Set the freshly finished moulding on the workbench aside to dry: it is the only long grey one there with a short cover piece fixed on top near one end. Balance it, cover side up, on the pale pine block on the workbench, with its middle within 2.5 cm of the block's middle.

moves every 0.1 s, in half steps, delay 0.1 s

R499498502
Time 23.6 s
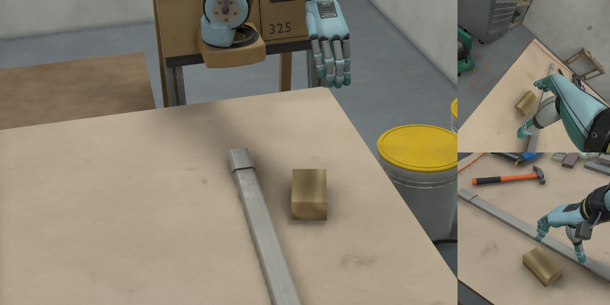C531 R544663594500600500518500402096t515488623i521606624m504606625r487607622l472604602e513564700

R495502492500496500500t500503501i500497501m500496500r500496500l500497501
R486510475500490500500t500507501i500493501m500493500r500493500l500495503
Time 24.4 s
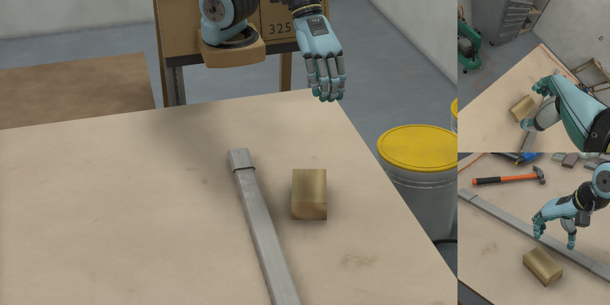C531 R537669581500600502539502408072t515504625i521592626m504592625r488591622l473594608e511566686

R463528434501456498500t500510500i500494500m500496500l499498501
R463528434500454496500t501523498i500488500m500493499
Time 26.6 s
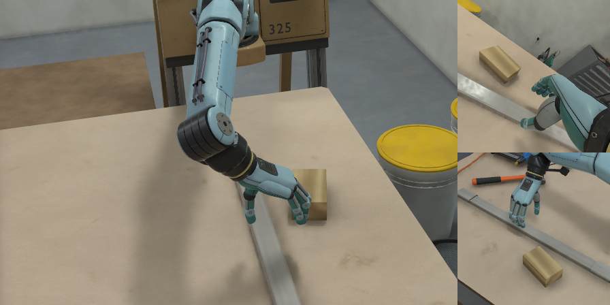C531 R508707527500600509599499517067t515506625i521588625m504588625r488589622l472590609e488645608

R490538481
R495520492
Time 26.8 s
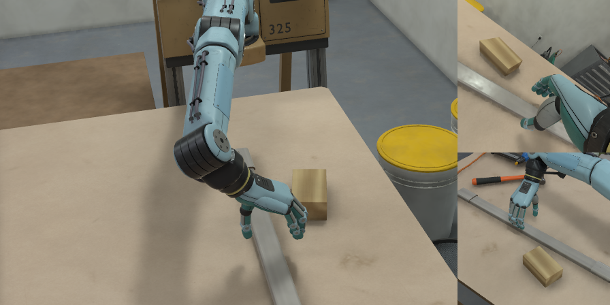C531 R507712525499600509598499518067t515506625i521588625m504588625r488589622l472590609e486656606

hold
hold
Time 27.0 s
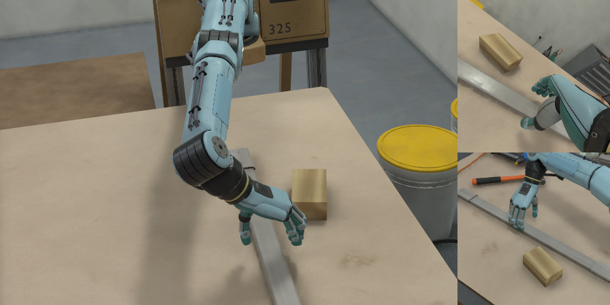C531 R507712524499600508598499517067t515506625i521588625m504588625r488589622l472590609e486659606

hold
hold
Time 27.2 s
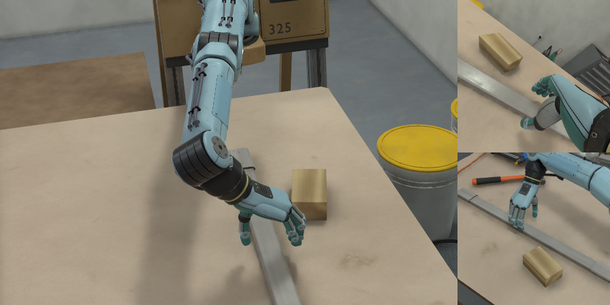C531 R507712524499600509598499517067t515506625i521588625m504588625r488589622l472590609e486659606

hold
R501516503t500499500m500499500
R504532501t500503500i500496500m500496500r500496500l500496500e500552496
R504544501i500495500m500495500r500495500e497564497
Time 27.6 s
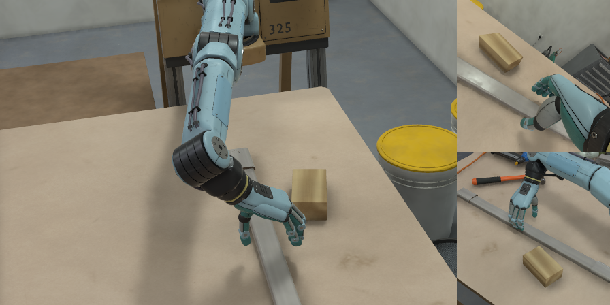C531 R507714524499600509598499517067t515505625i521588625m504587625r488589622l473590609e486661606

R504542501i500495500m500495500r500495500l500496500e501554498
R503532503t500503500i500495500m500495500r500495500l500495500e503522499
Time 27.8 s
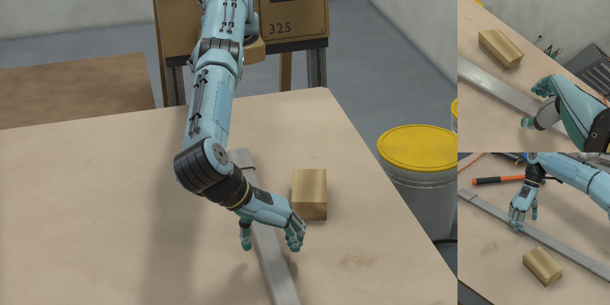C531 R507718524499600509598499517061t515508625i521584625m504584625r488585622l473586609e485667606

R501522503t500503500i500495500m500495500r500495500l500495500e501506496
R501512503t500503500i500495500m500495500r500495500l500495500e501502498
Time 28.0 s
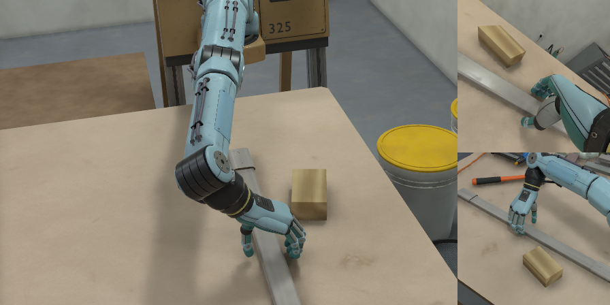C531 R507721524499600509598499518057t515509625i521581625m504581625r488582622l473583609e486667606

Rt500503500i500495500m500495500r500495500l500495500e499502497
Rt500504500i500495500m500495500r500495500l500495500
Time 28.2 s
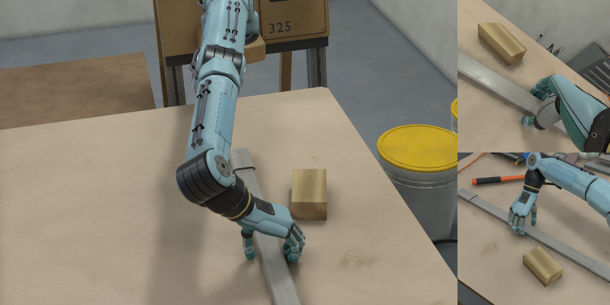C531 R507722524499600509598499517052t515511625i521578625m504578625r488578622l473580609e486668606

R499498502t500504500i500495500m500495500r500495500l500495500
Rt500505500i500495500m500495500r500495500l500495500
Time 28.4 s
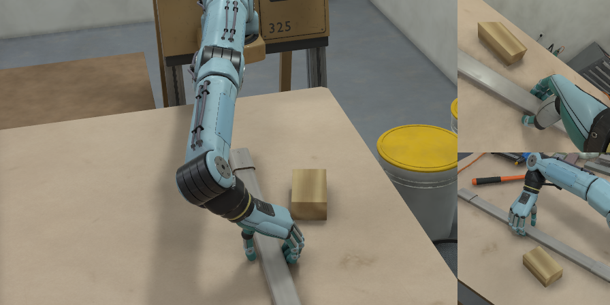C531 R507722524499600509598499517047t515513625i521575626m504575625r488575622l473576609e486668606

Rt500505500i500500499m500500499r500495500l500495500
Rt500506500i500502500m500502500r500495500l500495500
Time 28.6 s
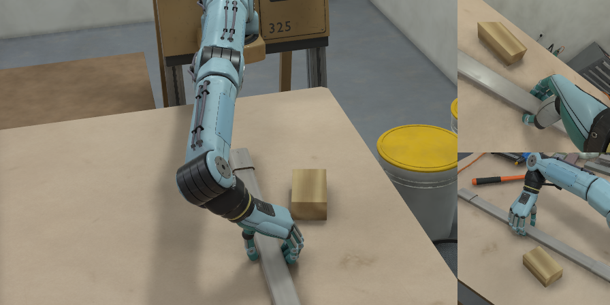C531 R507722524499600509598499517041t515516625i521572626m504572626r488572622l472573609e486668606

Rt500502500i500498500m500499500r500499500
Rt501513497i500491499m500495499r500497499
